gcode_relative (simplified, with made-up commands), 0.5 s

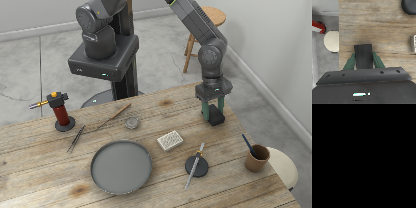R 352 560 22, 23 19 -95, 65 -76 0, 49. Camera 991 525 709, -67 -18 -72, -26 97 0

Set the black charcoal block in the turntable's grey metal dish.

G91 G1 X4.1 Y-2.9 Z16.3 A-0.1 B0.1 C0.0 S45.3
